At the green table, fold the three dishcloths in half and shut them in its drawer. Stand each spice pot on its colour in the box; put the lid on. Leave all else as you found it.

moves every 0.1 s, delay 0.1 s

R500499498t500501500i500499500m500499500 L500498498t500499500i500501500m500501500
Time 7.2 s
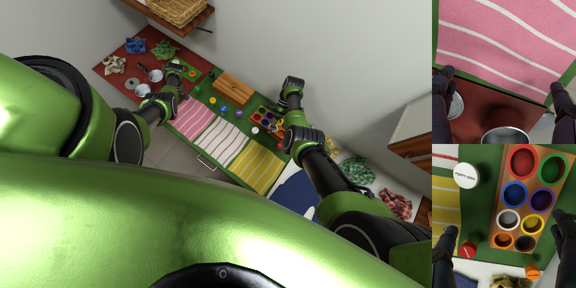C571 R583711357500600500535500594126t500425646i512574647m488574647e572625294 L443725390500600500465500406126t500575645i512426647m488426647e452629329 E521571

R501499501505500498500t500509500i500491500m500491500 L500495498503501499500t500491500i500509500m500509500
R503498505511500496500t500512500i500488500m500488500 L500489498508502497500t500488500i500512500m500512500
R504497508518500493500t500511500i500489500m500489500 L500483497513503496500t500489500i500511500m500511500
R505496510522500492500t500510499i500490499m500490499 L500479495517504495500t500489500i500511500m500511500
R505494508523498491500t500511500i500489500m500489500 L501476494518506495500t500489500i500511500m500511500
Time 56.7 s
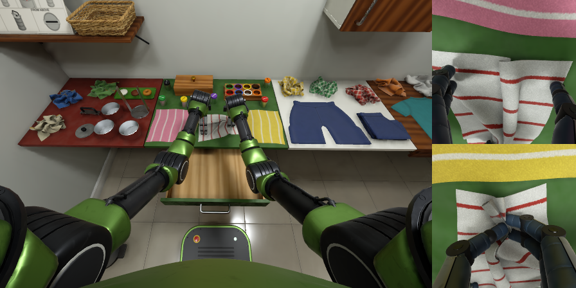C558 R527680400500600500499500400000t500497641i512510644m488511645e546631298 L489682402500600492501508600126t500575646i512426646m488426646e466625305 E500557

L500500502
L500500504
L500500506
L499500507
L499500507t500502499
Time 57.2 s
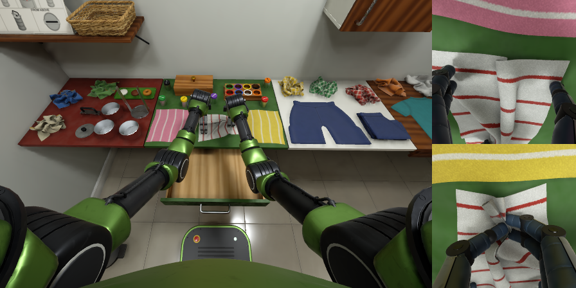C558 R527680400500600500499500400000t500497641i512510644m488511645e546631298 L489682404500600492501508600126t500574646i512426646m488426646e466624307 E500557

L499500507
L500500507
L500500506
L500500504
hold
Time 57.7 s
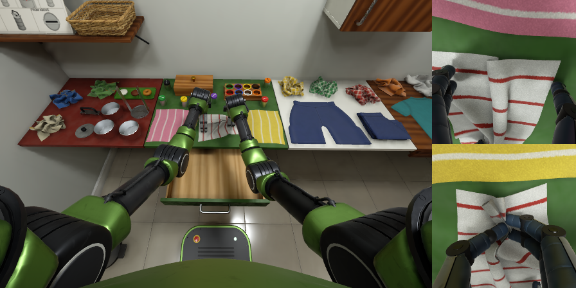C558 R527680400500600500499500400000t500497641i512510644m488511645e546631298 L489682407500600492501508600126t500576645i512426646m488426646e467621309 E500557

hold
hold
hold
L500498499t500491501i500509500m500509500
L500497498501500500500t500487500i500512500m500512500
L500496497503500500500t500487500i500512500m500511500
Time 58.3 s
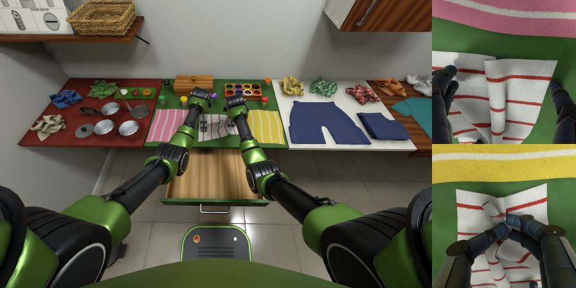C558 R527680400500600500499500400000t500497641i512510644m488511645e546631298 L489682407500600492501508600123t500572646i512432647m488431647e467620310 E500557

L500495496504500500500t500489500i500511500m500511500
L500494496504500500500t500488500i500511500m500511500
L500493496504500500500t500488500i500511500m500511500
L500494496505500500500t500489500i500511500m500511500
L500494497505500500500t500497500i500502500m500502500
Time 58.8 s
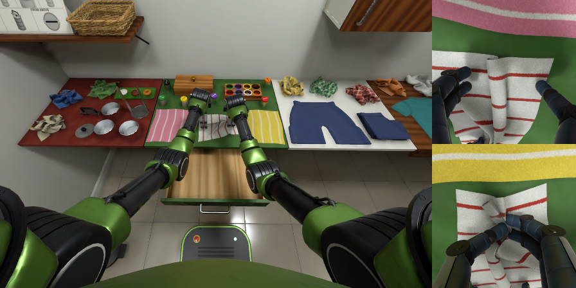C558 R527680400500600500499500400000t500497641i512510644m488511645e546631298 L489680406500600496501504600086t500552646i512449647m488448647e466623307 E500557

L500494496505500500500t500488500i500509500m500509500
L500493496504500500500t500499500i500501500m500500499
L500494496504500500500t500489499i500509499m500509499
L500496495504500500500t500501500i500501500m500501500
L500497495505500500500
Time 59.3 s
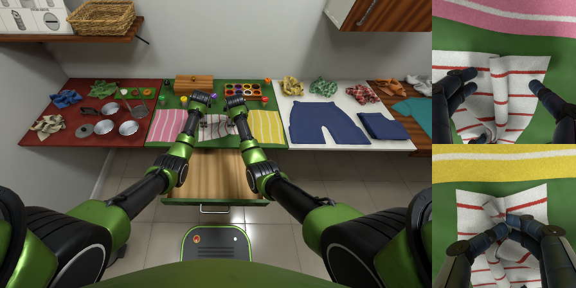C558 R527680400500600500499500400000t500497641i512510644m488511645e546631298 L489678405500600502501498600068t500542645i512458646m488457646e466627303 E500557

L499498495505500500500t500504500i500498500
L499498494505500500500
L500498494505500500500i500499500
L500499494504500500500
L500499494504500500500
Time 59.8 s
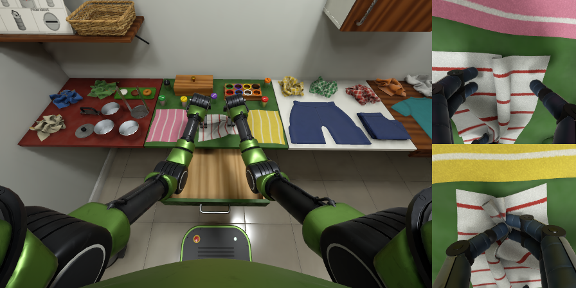C558 R527680400500600500499500400000t500497641i512510644m488511645e546631298 L489677404500600509501491600072t500545645i512456647m488456647e465631298 E500557

L500499494504500500500
L500499494505500500500
hold
L500499496503500500500
L500499497
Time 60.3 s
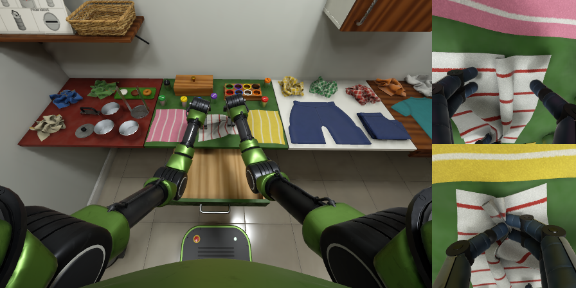C558 R527680400500600500499500400000t500497641i512510644m488511645e546631298 L489677402500599514501486599072t500545645i512456647m488456647e464635294 E500557

hold
hold
hold
L500501499
L500502499
L500505499
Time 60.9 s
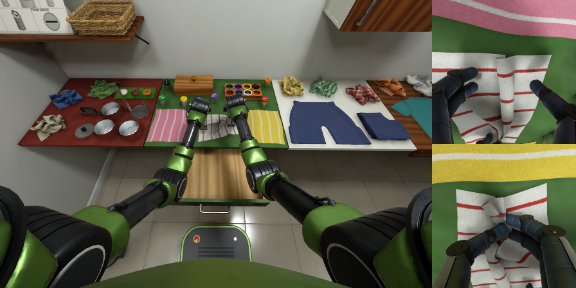C558 R527680400500600500499500400000t500497641i512510644m488511645e546631298 L489677402500599515501485599072t500545645i512456647m488456647e464635293 E500557

L500506499
L500508499
L500508499
L500507499
L500506499
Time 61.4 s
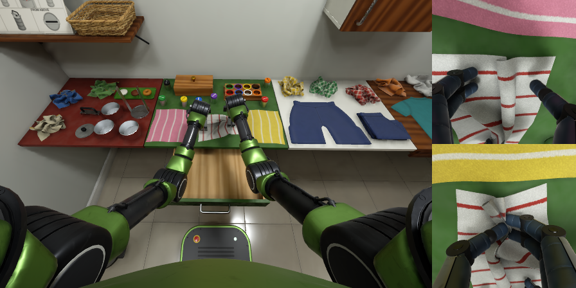C558 R527680400500600500499500400000t500497641i512510644m488511645e546631298 L489680402500599515501485599072t500545645i512456647m488456647e464636293 E500557

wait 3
L500502499501500500500
hold
hold
L500502498
L500502496
L500502494
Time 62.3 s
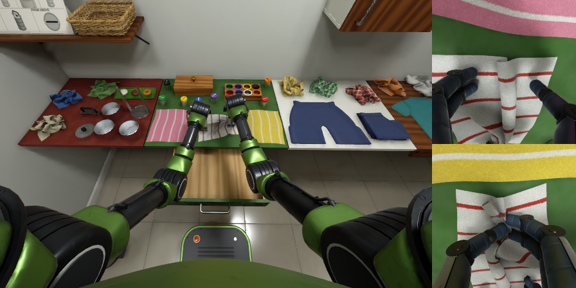C557 R520684406500600500499500400000t500497641i512510644m488511645e539635304 L482685407500599515501485599072t500545645i512456646m488456647e457639298 E500557

L500501492
L500501491i500498500
L500501490m500497500
L500501490i500495500m500496500
L500501490i500495501
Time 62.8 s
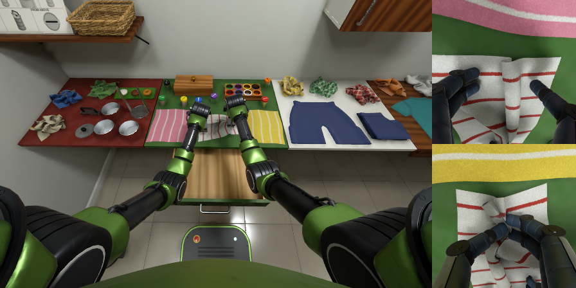C558 R527680400500600500499500400000t500497641i512510644m488511645e546631298 L489681400500599516501484599069t500545645i512459646m488458646e464637291 E500557

L500501490i500494501m500495500
L500501489
L499502489i500493500
L499502489i500493500
L499502490i500492500m500497500
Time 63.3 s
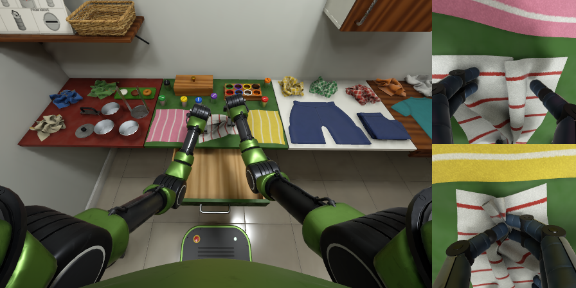C558 R527680400500600500499500400000t500497641i512510644m488511645e546631298 L489681397500599516501484599071t500545645i512458647m488456646e463639288 E500557

L500502490i500492500
L500502490i500491500
L500502489
L499502490i500491500
L499502492
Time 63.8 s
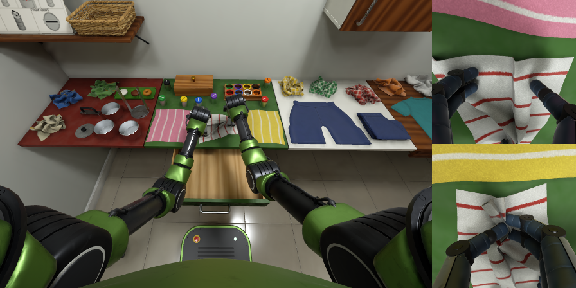C558 R527680400500600500499500400000t500497641i512510644m488511645e546631298 L489681394500599516501484599072t500545645i512457647m488456646e463640286 E500557

L499502494
Li500491500
Lm500497501
hold
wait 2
Lm500496500
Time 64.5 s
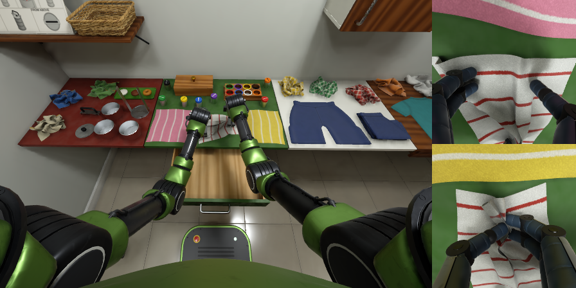C558 R527680400500600500499500400000t500497641i512510644m488511645e546631298 L489681392501599516501484599073t500545645i512454647m488456647e463641284 E500557

hold
L499503498499500500500
L499503498498500500500i500494500
L499504499496500500500
L499504499495500500500
L499504499494500500500
L499505499494500500500i500495500m500495499
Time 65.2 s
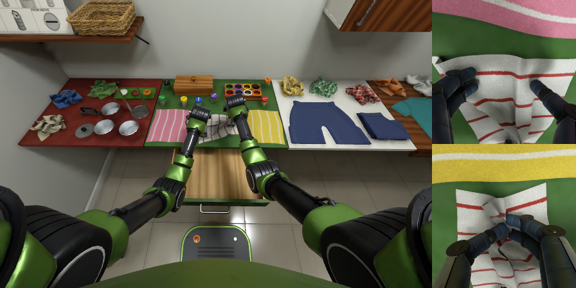C558 R527680400500600500499500400000t500497641i512510644m488511645e546631298 L489681393501599512501488599073t500545645i512454646m488456647e463640286 E500557

L499505499494500500500
L499505499494500501500
L499505499494500500500i500495501m500497500
L499504499494500500500i500495501
L499504499495500500500m500502501
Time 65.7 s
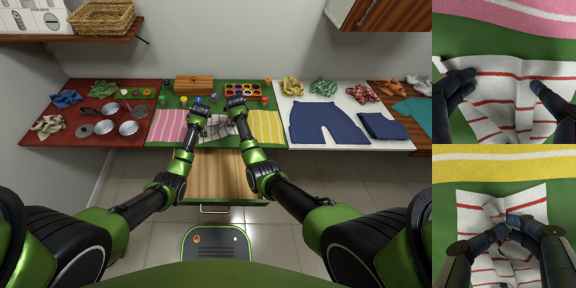C558 R527680400500600500499500400000t500497641i512510644m488511645e546631298 L489682393500600503501497600075t500545645i512455646m488452646e464637291 E500557

L499504498496500500500m500503500
Li500495500m500504500
hold
Li500496500
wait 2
Lt500495500i500503500m500505500
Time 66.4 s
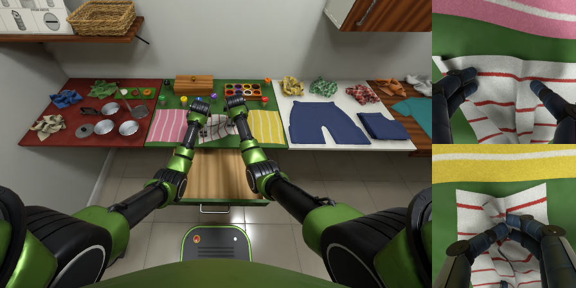C558 R527680400500600500499500400000t500497641i512510644m488511645e546631298 L489683393500600499501501600073t500546645i512455647m488456646e464636293 E500557

Li500504500
Li500505500m500505500
Lt500495500i500505500m500504500
Lt500495500i500505500
Li500505500
Lt500493500i500506500m500505500
